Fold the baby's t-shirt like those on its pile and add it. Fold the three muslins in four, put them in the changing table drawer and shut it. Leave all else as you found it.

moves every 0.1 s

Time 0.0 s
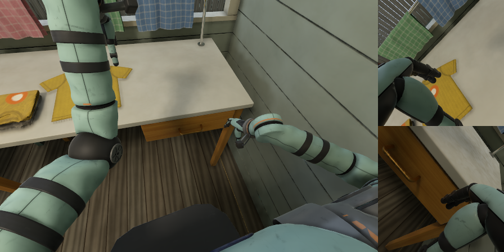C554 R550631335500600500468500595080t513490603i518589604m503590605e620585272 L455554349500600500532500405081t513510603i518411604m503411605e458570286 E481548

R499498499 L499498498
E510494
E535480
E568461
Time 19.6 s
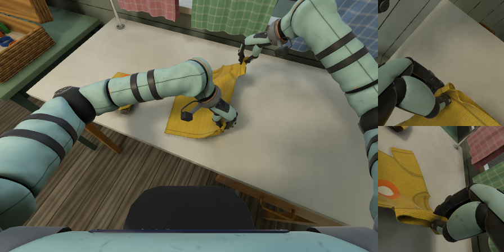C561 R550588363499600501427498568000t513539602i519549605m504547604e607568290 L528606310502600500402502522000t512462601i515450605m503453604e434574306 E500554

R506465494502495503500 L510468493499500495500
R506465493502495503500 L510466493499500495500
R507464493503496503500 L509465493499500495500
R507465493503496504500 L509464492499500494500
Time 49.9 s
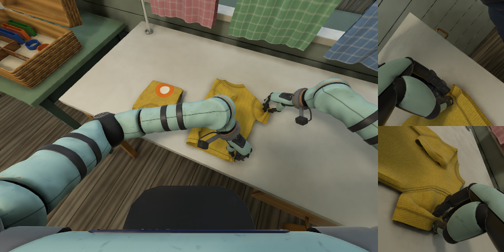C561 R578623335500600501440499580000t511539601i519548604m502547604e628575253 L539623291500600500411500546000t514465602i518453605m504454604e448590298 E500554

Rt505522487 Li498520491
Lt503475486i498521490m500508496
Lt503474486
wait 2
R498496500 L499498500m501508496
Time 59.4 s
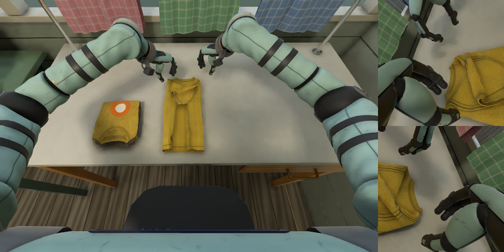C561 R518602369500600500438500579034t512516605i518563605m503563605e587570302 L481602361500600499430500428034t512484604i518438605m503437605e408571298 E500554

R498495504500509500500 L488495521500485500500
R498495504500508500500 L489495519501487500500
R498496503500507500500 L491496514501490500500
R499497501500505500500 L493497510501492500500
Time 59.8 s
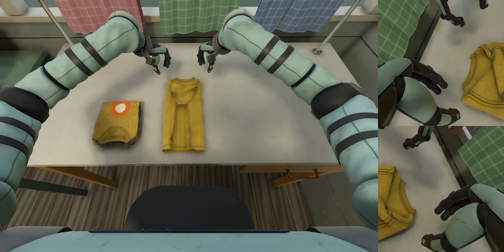C561 R517601371500600500448500585034t512516605i518563605m503563605e585569303 L476601369501600500444500417034t512484604i518438605m503437605e409569300 E500554

L496498505
hold
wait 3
R501498499 L501498498
R502498499 L502498498
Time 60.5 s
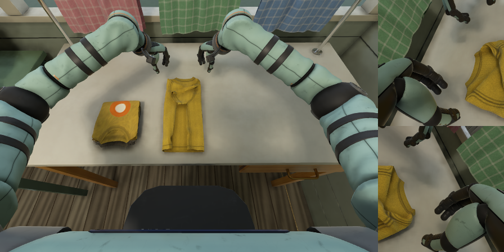C561 R517601371500600500449500586034t512516605i518563605m503563605e585569303 L476601370501600500446500416034t512484604i518438605m503437605e409568300 E500554

hold
hold
hold
R497502501499504502500 L502502501498496499500
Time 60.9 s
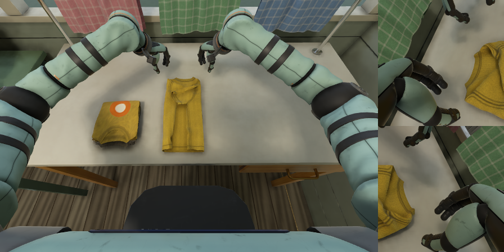C561 R517601371499600500450500586034t512516605i518563605m503563605e585569303 L476601370501600500447500415034t512484604i518438605m503437605e409568300 E500554

R493506504497508503500i500499500m500499500 L504506504496491497500
R491511506495511505500 L506510506495488495500
R489515507495513506500 L506514507495487495500m500501500
R489517507496512505500 L507517506496487495500
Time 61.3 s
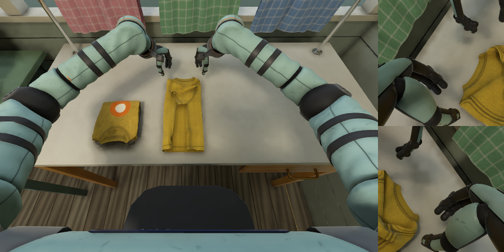C561 R513607374491599493465503594034t512516605i518562605m503563605e579571304 L479607372508599493463496407034t512484604i518438605m503437605e414570301 E500554

R490518506497510505500 L506519504496489496500
R492520503498507503500 L506520502497492497500
R494521500499504502500 L505521501499496498500
R496520499 L503520500
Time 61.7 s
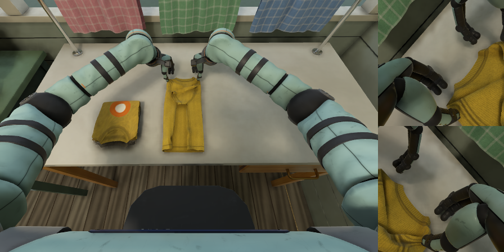C561 R509617376486599491473505596034t512516605i518562605m503562605e574575304 L481617374513599490472494404033t512484604i518438605m503438605e418575301 E500554

R498519499 L503519499
R499515498 L501516499
R500511498 L501511498
L500504498
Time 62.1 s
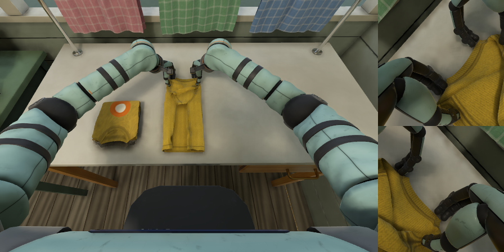C561 R509623376486599491473505596034t512516605i518562605m503562605e572579303 L482623374513599490472495404034t512484604i518438605m503438605e420578300 E500554

L500502498t501500500
R500502499
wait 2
Rt500502500i500498500m500498501 Lt500498500i500502500m500502501
R501501498t501509498i500495499m500498500 L500501498t501491498i500505499m500502500
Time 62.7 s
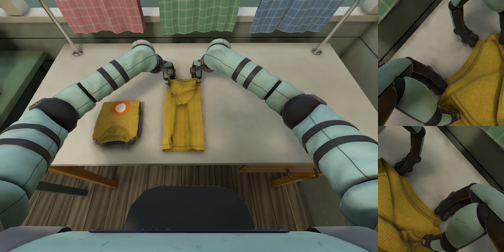C561 R509623376486599492473504596032t512516605i518561605m503562605e572579303 L482623375513599491472495404032t513483604i518439605m503438605e420578301 E500554

R501501497t502521494i499488497m500494498 L500501497t502479495i499513497m500506499
R501502497t503531489i499481494m500489497 L500501496t503469489i499519494m500511497
R501501497t503527489i499483494m500489497 L499501496t503473489i499517494m500511497
Ri500488496m501491499 Lt502483492i500512496m501509498
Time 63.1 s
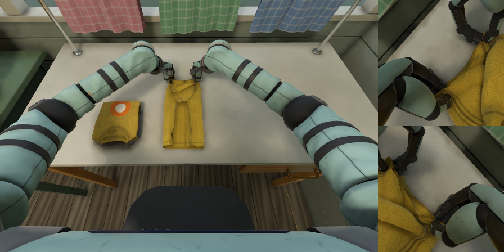C561 R509624375486599491473505596001t514537599i517550602m503552602e573579302 L482623373513599490472494404001t514463600i517449603m503448602e419579300 E500554

R500498497t502516493i500487496m501493499 L500498497t502485493i500514496m501506499
R500498496i500486496 L500498497t502484492i500515495m500506499
R501499497t502517491i499485494m500493498 L500499497t501489495i500512496m500504499
R501499498t501518491i499483494m500493498 L500499497t500494499i500508498m500502501
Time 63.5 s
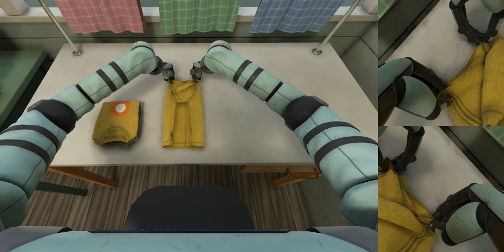C561 R509623374486599491473505596000t515537600i517550604m504550603e573579302 L482623372513599490472494404001t515463600i517450604m504450603e419579300 E500554

R501499497m500493498 L500499497t500494498i500509498m500502500
Rt502519490i499482493m500492497 Lt500490496i499512496m500504499
R500500497t501521489i497482492m500491497 L500500497t501485493i499515494m500506498
R500500497t501522488i497482491 Lt501482491i499516493m500507497
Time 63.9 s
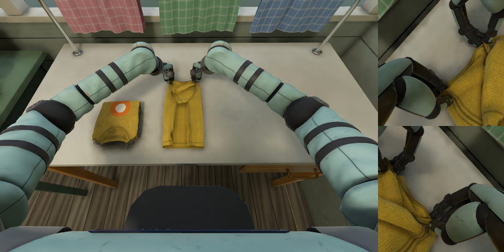C561 R509623374486599491473505596000t516536601i523547604m503549604e574580302 L482623372513599490472494404000t515464601i517450604m503451604e418579299 E500554

R500500497t501523488i495482491m501491496 L499500497t502479489i500518492m500507497
R500501497m501490496 Lt502478488i500519491m501508497
Ri498481491 Li501520491
Ri499480491 Lt502478488
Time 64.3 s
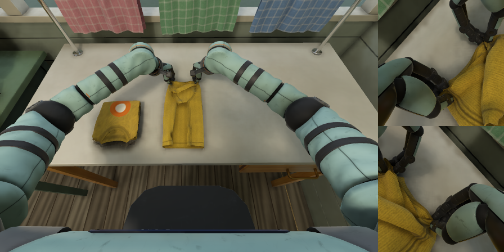C561 R509623374486599492473504596000t514537602i517549605m504549604e574580302 L481623372513599490472494404000t516463602i520450605m504452604e418579299 E500554

Rt503523487m500490495 Lm500508496
Lt501477487
Rt503524487i499479490
hold
R501500498 L500499498
R501495498m500489496 L500494498
R501489497m500489495 L500488498
R500482496500499500500 L501482497500501500500t500479489i497519492m500507497
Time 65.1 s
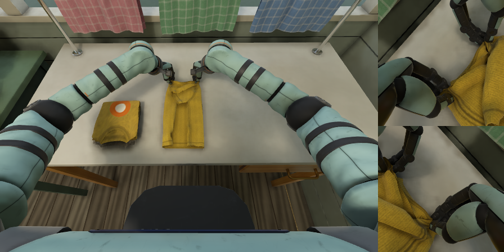C561 R509621373486599491473505596000t514537602i518549605m503548605e575579302 L481621371513599490472494404000t517463602i520450605m504453603e417578299 E500554

R500477494500498500500t502519490i499483492m501491496 L501477495t499486494i497514495m500504499
R501475491t501512495i499488495m501494497 L501475492500501500500t499492498i500510497m500501500
R501475489500499500500t500509497i498490496m501495498 L500475491500502500500i503511497m501501500
R501475488500498500500 L500475489
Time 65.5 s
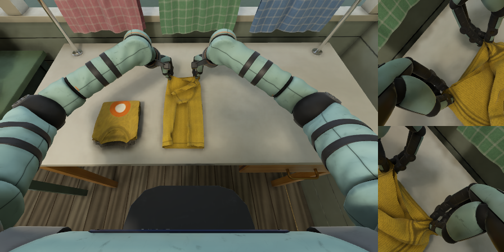C561 R509611370486599491472504596000t514536603i518549605m503548605e578576303 L482611368513599490470494405000t516464603i518450605m503454604e414574300 E500554

R500476485m501495498 L500475486500501500500t498490496i499512496m500503499
R500478482499499500500 L501477482500501500500t498488495i499513495m500504499
R500479479499498500500t501513494i499487495m501494497 L501479480500502500500
R500481478t501516492i499485494m501493496 L500482479t499485493i499515494m500505498
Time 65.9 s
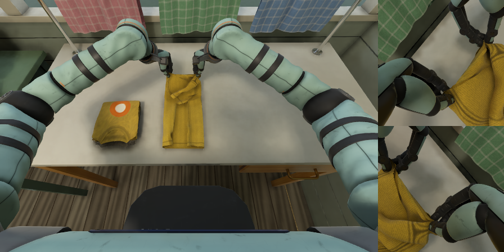C561 R509602362487599491469505595000t514536603i517548605m503548605e583573302 L482602361513599490468495405000t516464603i518451606m503454604e410571299 E500554

R500484478500499500500t502519490i499483493m501492496 L500484478499501500500t499482491i498517493m500506497
R500487477500498500500t502522488i499481491m501491495 L500486477499502500500t500479489i498519492m501506497
R500488475t503525486i499480490m500490495 L501487475t500476487i498521490m501507496
R501489474t503526485i499479489m500489495 L500489474500501500500t502473485i500523489m501508496
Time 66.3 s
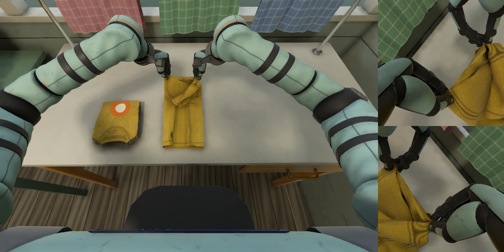C561 R509596352487599491467504594000t514536603i518548605m504548605e587571302 L482596351513599490466495406000t516464603i516451606m504456604e405568298 E500554

R500490472499499500500 L500490474500502500500
R500492472499498499500t503527485 L501492474t501473484i498524488
R500495473500498499500i498478489 L501495473499501500500
R500498473500498500500m501489494 L501498473499501500500t500475486i498522489
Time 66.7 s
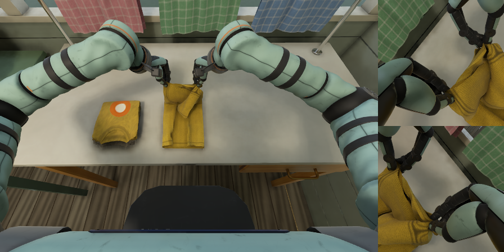C561 R509593342488599490466505594000t515536603i518548605m503547605e591570301 L482593342513599490464495407000t517463603i518451606m504456604e400566296 E500554

R500500473t502521489i498482492m501491495 L500500474499502500500t499482491i499518492m499505497
R501502473499499500500t501514494i500486495m500493497 L500502473t498489495i499513495m499502499
R500503472499498500500t500511496i498489496m500494498 L500503473500501500500
R500504473 L501504474500501500500e496507494
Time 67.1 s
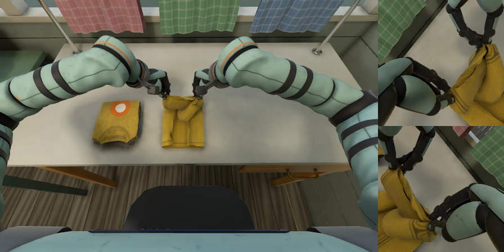C561 R509594330487599490464505593000t515536603i520547606m504547605e594570299 L482594330513599489463495407000t517464603i520451606m503457604e397566293 E500554

R500506474500499500500t500513495i498489495 L501506474499502500500
R500508475500498500500t500513495 L500507475
R500510477 L500509477500502501500
R500512479499499500500 L501512480
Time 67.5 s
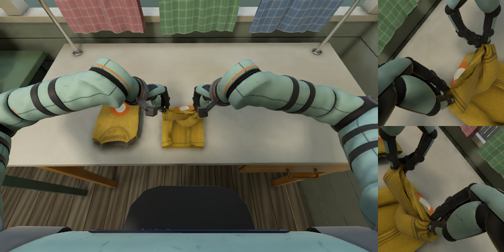C561 R509599319488599490461504592000t514536604i518548606m504547606e596573297 L482598318512599489460495409000t516464603i518451606m503457604e395569290 E500554

R500513481499499500500 L501513482500501500500
R500511485m500494497 L500512486
R500509489500499500500 L500509490499501500500
L500504494
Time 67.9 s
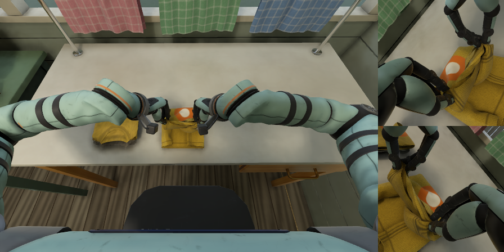C561 R509604312488599490460505592000t514536604i518548606m504547606e597577294 L482604312512599488459494409000t516464603i518451606m503457604e394573288 E500554

hold
R501499499
hold
hold
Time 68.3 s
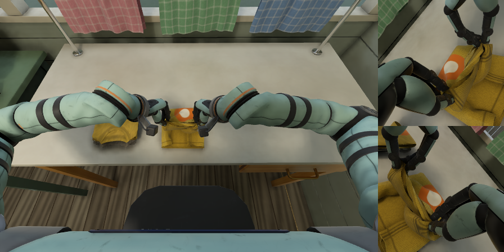C561 R509605312488599489460505591000t514536604i518548606m503547606e597578294 L482604312512599488459494409000t516464603i518451606m503457604e394574287 E500554

hold
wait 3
R500502497 L500501497
R500505495 L500505495
R500508493 L500508493
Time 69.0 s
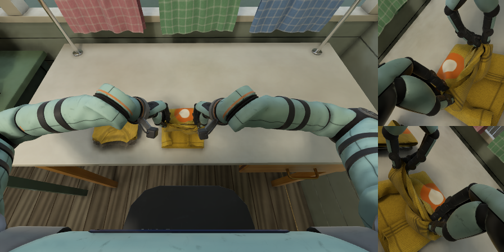C561 R509607311488599489460505591000t514536604i518548606m503547606e597579293 L482606311512599488459494409000t516464603i518451606m503457604e394574287 E500554

R501510492 L500511492
R501513493 L500513492
R501514494 L500514493
R501514494e500513490 L500513494
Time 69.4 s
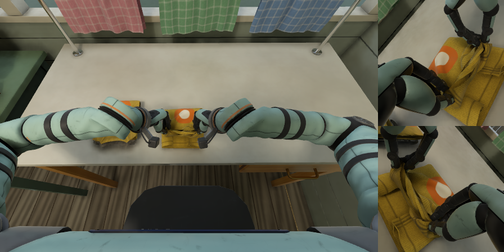C561 R510613308488599489460505591000t514536604i518548606m503547606e598583290 L482612308512599488459494409000t516464603i518451606m503457604e393579284 E500554

R500513495e500512491 L500512494
R500510496e500508494 L500510495
R500506497e500505496 L500507497
R500503498 L500503499
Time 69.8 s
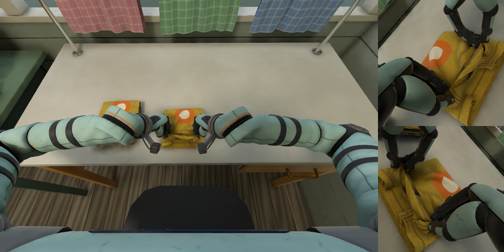C561 R509617307488599489460505592000t514536604i518548606m503547606e598587287 L482616307512599488459494409000t516464603i518451606m503457604e393582281 E500554

L500500499
hold
L500499499
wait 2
R501499500499500500500
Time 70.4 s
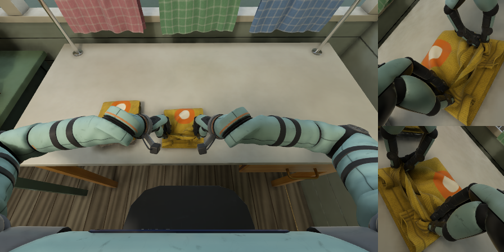C561 R509617307488599489460505591000t514536604i518548606m503547606e598588287 L482617307512599488459494409000t516464603i518451606m503457604e393583281 E500554

R501499499499500499500t499508497i499491497m500496498 L500499499499500501500t498493497i499510497m501500500
R501499499498500499500t499498499i499499499m500502499 L500499499498500501500t497502500i499503499m500495501
R501499498496500498500t498495501i499501500 L500500498497500502500t496506501i500500499m500494501
R501500497495500498500t498488501i500507500m500508500 L499500497495500502500t497512501i500493499m500489501
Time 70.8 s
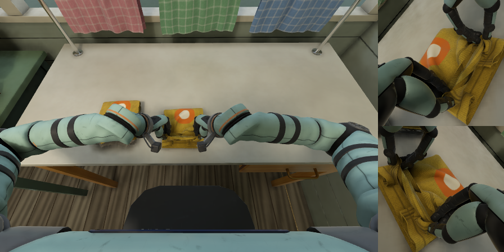C561 R510617307490598485460509591002t514533604i518548605m503548605e597586288 L481617306510598485459491409002t514467604i518451605m504453605e394582282 E500554

R500500496495500498500t499493501i500504500m500504501 L499499496494500502500t497508501i500497500m500495501
R500499495494500497500t500492500i500509499m500507500 L499499496494499503500t499509501i500492500m500493501
R501499494493500497500t500498500i500503500m500503500 L500499495493499503500t500503500i500497500m500498500
R501499490492500496500t500494500i500505500m500507500 L501499491492500504500t500505500i500495500m500495500
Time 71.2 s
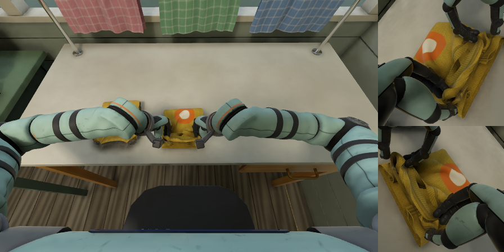C561 R510618304494597475461521590019t513524605i518556605m503555605e596584290 L481617304506596474460478411020t512477605i518444605m504445605e395580285 E500554

R500499486490500495500t500497500i500501500m500503500 L501499486490500505500t500501500i500499500m500499500
R499499481489500495500t500496500i500503500m500504500 L501499481489500505500t500503500i500497500m500497500
R499499479489500495500m500502500 L501499479489500505500
R500498483491500497500t500497500i500502500m500502500 L501498484492500504500i500498500m500497500
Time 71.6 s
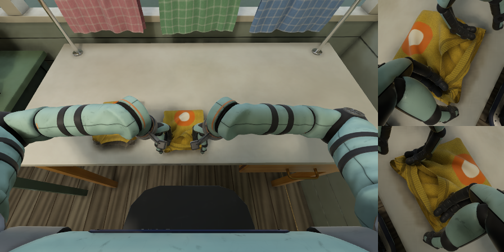C561 R510618296501592460463537585026t512520605i518559605m503559605e593581294 L481617296499591460463462415026t512480605i518441605m503441605e398576289 E500554

R500497490495500498500i500502500m500502500 L500497491495500502500t500502500i500498500
R502494496t500498500m500502500 L498494496498501501500m500498500
R504491500500499500500t500498500i500502500m500503501 L496490499t500502500i500498500m500498500
R505486502500498500500m500502500 L495486501500502499500e495493499
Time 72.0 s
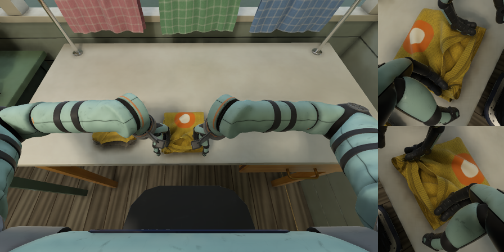C561 R511615295502591458463540584031t512518605i518561605m503562605e593578296 L480615295497590457462459417030t512482605i518439605m503439605e398573291 E500554

R507482504501497500500t500498500i500502500 L495482503501503499500t501502500i500498500m500498500e494491499
R508480506501497501500i500501500 L494480506501503499500e494487501
R508480507501497501500t500498500i500501500m500501500 L494480508501503500500t500502500e493486501
R507484507501497501500 L494483508501503500500i500499500e495489500
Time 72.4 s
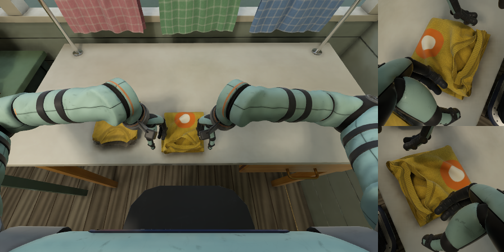C561 R515607298503591459458538582034t512516604i518563605m503563605e596572297 L477607298496591459458461418034t513484605i518437605m503437605e395569291 E500554

R505487506501498501500 L496487507502502499500t500501500e495491499
R502492503501499500500 L498493503e497496500
L499496501500500500500e500499500
hold
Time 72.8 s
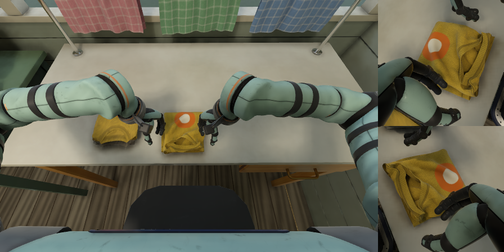C561 R516605299503592460457537582035t512515604i518563605m503563605e598570297 L476604300496591460456462418035t513484605i518437605m503437605e394566291 E500554

hold
R501499499
hold
R500499500
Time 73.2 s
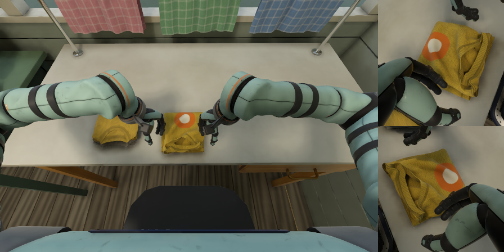C561 R516605299504592460457537582035t512515604i518563605m503563605e598570297 L476604300496591460456462418035t513484605i518437605m503437605e394566291 E500554

R500499501 L500499500 B499500500
R500499502 L500499502 B497500500
R500498502 L501499503 B496500500
R500498503 L501498504 B494500500
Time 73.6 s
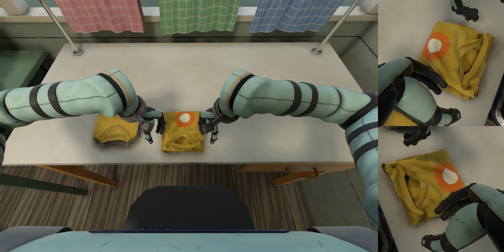C561 R516605300504592460457538582035t512515604i518563605m503563605e598570297 L476605300496591459456462418035t513484605i518437605m503437605e394566291 E500554

R501499506e499505499 L500498506 B493500500
R501499507 L500499507 B492500500
R500498508 L500499508 B491501499
R500498510 L501498509 B490501499
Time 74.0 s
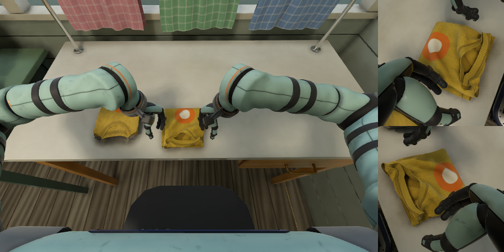C561 R516605305504592460457538582035t512515604i518563605m503563605e597570297 L476604305496591459456462419035t513484605i518437605m503437605e394566292 E500554

R500499510 L500498510 B489500500
R500499511 L500499511 B487500500
R501499512 L501499512 B486500500
R501498512 L501498513 B486500500
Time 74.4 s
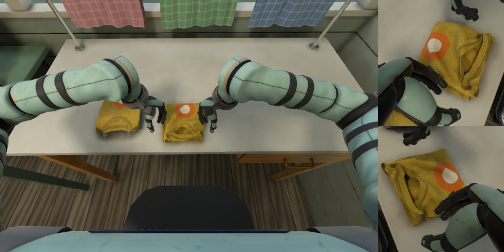C561 R516605310504592460457538582035t512515604i518563605m503563605e597570298 L476604310496591459456462419035t513484605i518437605m503437605e395566293 E500554

R501498513 L501498514 B485500500
R500499515 L501499515 B484501500
R500499515 L500499514 B484501500
R500498515e496504500 L500498514 B484500500
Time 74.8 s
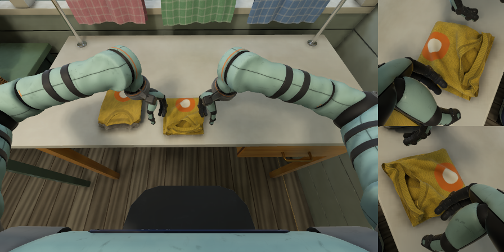C561 R516605317504592460457538582035t512515604i518563605m503563605e596570299 L476604317496591459456462419035t513484605i518437605m503437605e397566294 E500554

R501498515 L500498516 B484500500
R501499515 L501499516 B484501500
R501499516 L501499515e507505504 B484501500
R500498516 L500499515 B484500500
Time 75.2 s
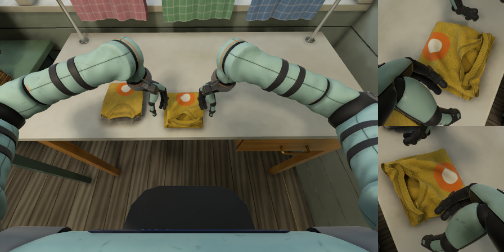C561 R516605325504591460457538582035t512515604i518563605m503563605e594571299 L477604325496591459456462419035t513484605i518437605m503437605e400566296 E500554

R500498515 L500499515 B484500500
R501498514 L501498515 B484500499
R501499513 L501498514 B484500499
R501499513 L501498513 B485501500
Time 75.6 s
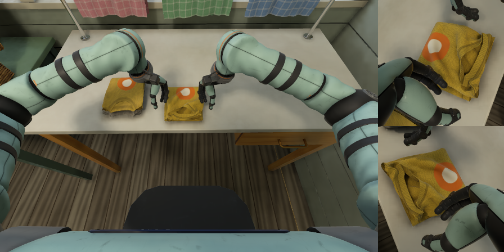C561 R516605331504592460457538582035t512515604i518563605m503563605e592571301 L477604331496591459456462419035t513484605i518437605m503437605e402567298 E500554

R500499513 L500498512 B486501500
R499499513 L499499512 B487500500
R500498511 L500499511 B488500500
R501498510 L501499510 B489500500
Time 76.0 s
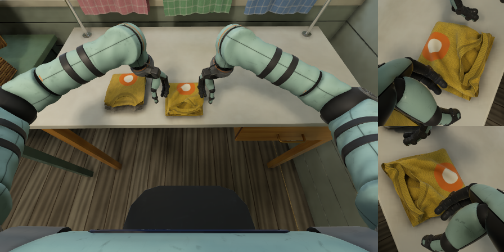C561 R517605337504591460457538582035t512515604i518563605m503563605e590570302 L477604337496591459456462419035t513484605i518437605m503437605e405567299 E500554

R501499509 L501499509 B490500500
R501499508 L501498508 B491500500
R500498507 L500498507 B492500500
R500498505 L500499505 B493500500
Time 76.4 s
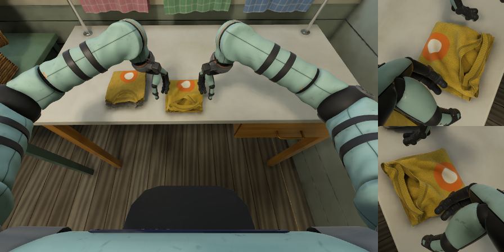C561 R517605341503592460457538582035t512515604i518563605m503563605e588570302 L477604341496591459456462418035t513484605i518437605m503437605e406566300 E500554

R500499504 L500499504 B495501500
R500499503e496504500 L500499503 B496501500
R500499502 L500499502
B499500500
